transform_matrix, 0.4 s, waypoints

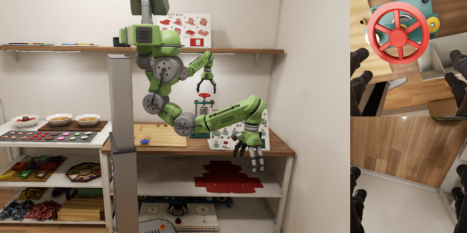R 378 -422 1015, 0 0 -100, 0 100 0, 126, tips 18 -74 147, 18 74 147, -18 74 147, -18 -74 147. L 577 432 1150, 0 1 -100, 85 -53 0, 110, tips 19 64 147, 18 -63 147, -18 -63 147, -18 64 146. Base. Camera -232 -1230 1522, 30 90 -30, 95 -32 1
right matrix: -1.000 0.000 -0.002 0.378 0.000 1.000 0.000 -0.422 0.002 0.000 -1.000 1.015; gripper: 0.126; thumb: 0.018 -0.074 0.147; index: 0.018 0.074 0.147; middle: -0.018 0.074 0.147; ring: -0.018 -0.074 0.147
left matrix: 0.529 0.849 0.005 0.577 0.849 -0.529 0.006 0.432 0.008 0.001 -1.000 1.150; gripper: 0.110; thumb: 0.019 0.064 0.147; index: 0.018 -0.063 0.147; middle: -0.018 -0.063 0.147; ring: -0.018 0.064 0.146
base: 0.000 0.000 0.000

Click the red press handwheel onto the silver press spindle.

right matrix: -1.000 0.000 -0.001 0.378 0.000 1.000 0.001 -0.422 0.001 0.001 -1.000 1.015
left matrix: 0.652 0.759 0.004 0.569 0.759 -0.652 0.000 0.345 0.002 0.003 -1.000 1.165; gripper: 0.118; thumb: 0.019 0.067 0.146; index: 0.018 -0.067 0.147; middle: -0.018 -0.067 0.147; ring: -0.018 0.067 0.146
